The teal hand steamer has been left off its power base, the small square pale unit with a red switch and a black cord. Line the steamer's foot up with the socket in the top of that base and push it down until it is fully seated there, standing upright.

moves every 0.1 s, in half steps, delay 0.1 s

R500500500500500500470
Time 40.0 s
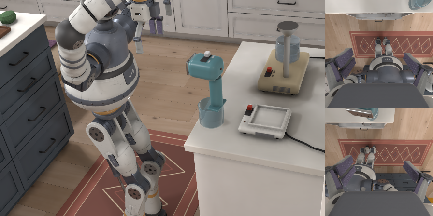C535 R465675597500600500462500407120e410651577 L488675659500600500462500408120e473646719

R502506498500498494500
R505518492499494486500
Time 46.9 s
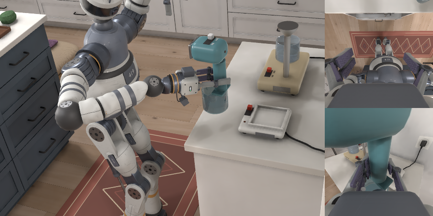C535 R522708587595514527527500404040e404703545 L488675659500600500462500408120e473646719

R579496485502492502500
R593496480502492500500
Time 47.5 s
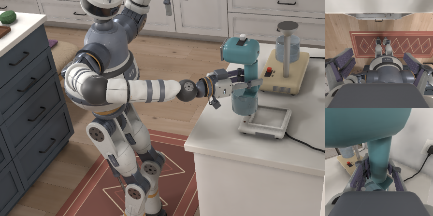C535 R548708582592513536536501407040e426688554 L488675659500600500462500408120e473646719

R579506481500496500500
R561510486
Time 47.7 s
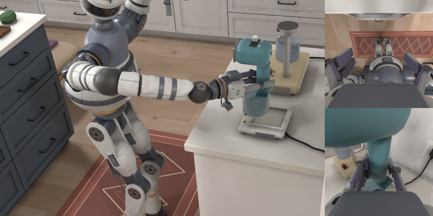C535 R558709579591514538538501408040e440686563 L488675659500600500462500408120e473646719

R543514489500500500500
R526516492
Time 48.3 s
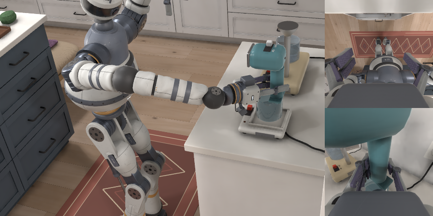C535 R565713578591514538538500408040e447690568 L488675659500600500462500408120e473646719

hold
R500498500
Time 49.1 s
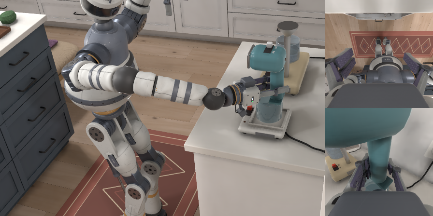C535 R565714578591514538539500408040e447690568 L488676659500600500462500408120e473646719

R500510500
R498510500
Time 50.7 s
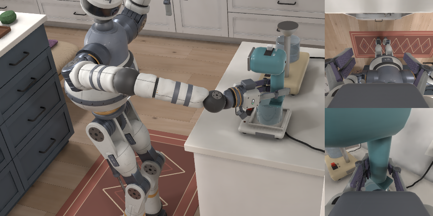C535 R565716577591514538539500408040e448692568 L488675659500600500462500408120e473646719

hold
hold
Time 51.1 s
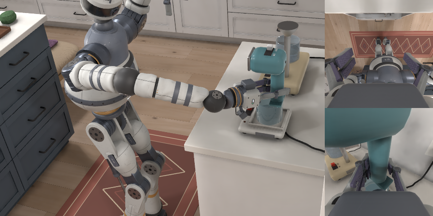C535 R565716577591514538539500408040e448692568 L488675659500600500462500408120e473646719

R500498500500500500532
R500500500
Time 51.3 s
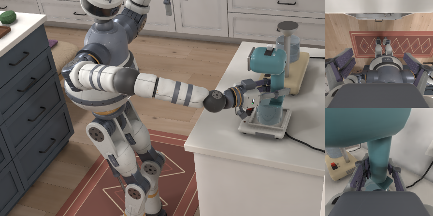C535 R565716577591514538538500408040e448692568 L488675659500600500462500408120e473646719

hold
hold
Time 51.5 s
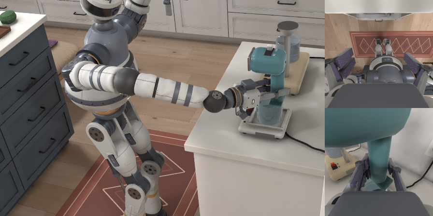C535 R565716577591514538538500408040e448692568 L488675659500600500462500408120e473646719

hold
hold
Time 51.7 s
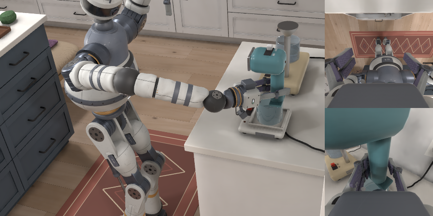C535 R565716577591514538538500408053e448692568 L488675659500600500462500408120e473646719

hold
hold
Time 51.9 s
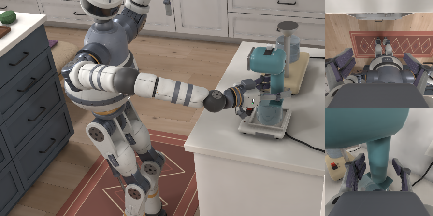C535 R565716577591514538538500408072e448692568 L488676659500600500462500408120e473646719

R498500500500500500512
R490498497
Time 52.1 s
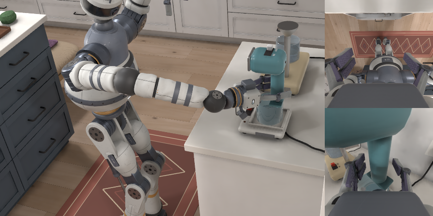C535 R565716577591514538539500408075e448692568 L488676659500600500462500408120e473646719

R478496493
R457494483
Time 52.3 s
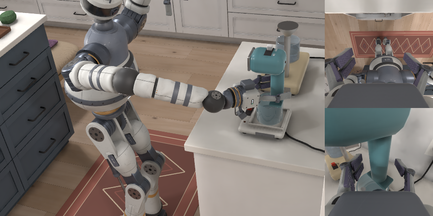C535 R564716577591514538538500408084e448691568 L488676659500600500462500408120e473646719

R436492474
R418486465
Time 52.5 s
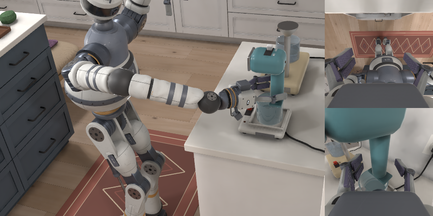C535 R560716575592514538538500408084e444690565 L488676659500600500462500408120e473646719

R407486462
R405486462
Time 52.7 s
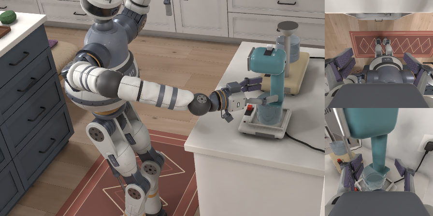C535 R551714572592514537538500407084e437687560 L488676659500600500462500408120e473646719

R403486462e407486464
R407486462
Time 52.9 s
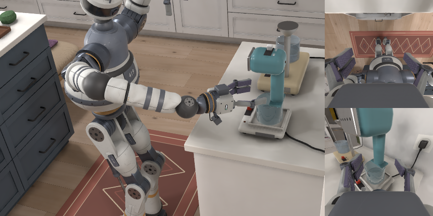C535 R542713568592514537538500407084e428685556 L488676659500600500462500408120e473646719

R413488464
R430492473
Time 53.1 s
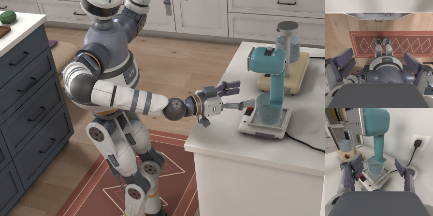C535 R533711564592514537538500407084e418684553 L488675659500600500462500408120e473646719

R447494480
R467496486
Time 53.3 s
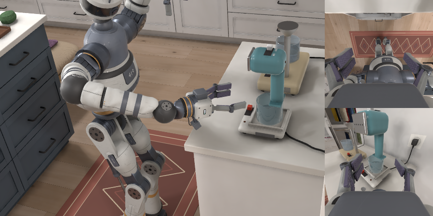C535 R527711562592514538538500407084e412683551 L488676659500600500462500408120e473646719

R484498493
hold
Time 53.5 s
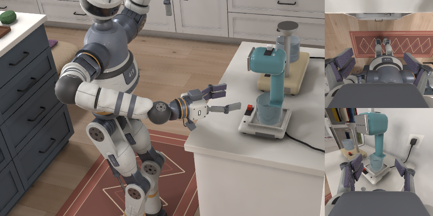C535 R524710561591514538538500408084e408683551 L488676659500600500462500408120e473646719

hold
hold
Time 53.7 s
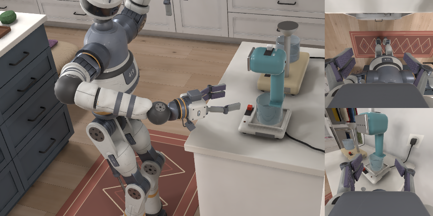C535 R524710561591514538538500408084e407683551 L488676659500600500462500408120e473646719

hold
hold
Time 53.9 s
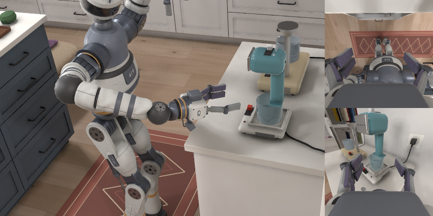C535 R524710561591514538538500408084e407683551 L488675659500600500462500408120e473646719

hold
hold
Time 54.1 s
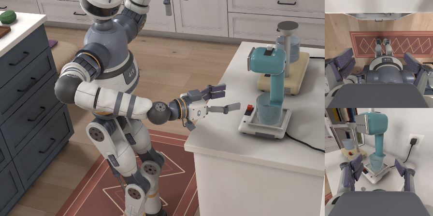C535 R524710560591514538538500408084e407683551 L488675659500600500462500408120e473646719

hold
hold
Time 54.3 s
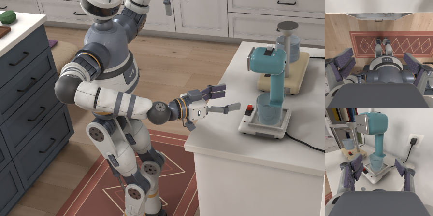C535 R524710560591514538538500408084e408683551 L488675659500600500462500408120e473646719

hold
hold
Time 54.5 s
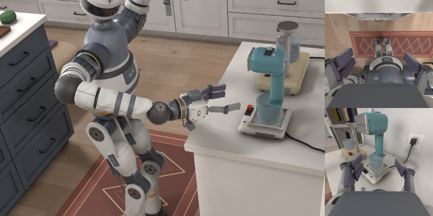C535 R524710560591514538538500408084e408683551 L488675659500600500462500408120e473646719

hold
hold
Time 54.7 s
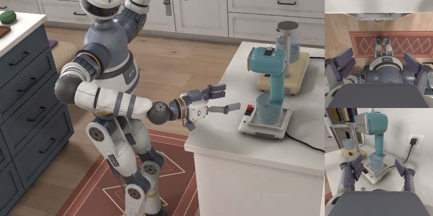C535 R524710560591514538538500408084e408683551 L488675659500600500462500408120e473646719

hold
hold
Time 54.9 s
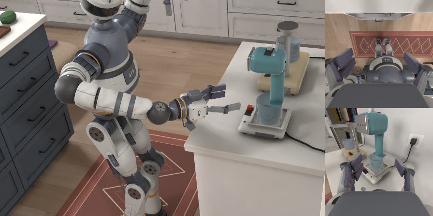C535 R524710560591514538538500408084e408683551 L488675659500600500462500408120e473646719

done
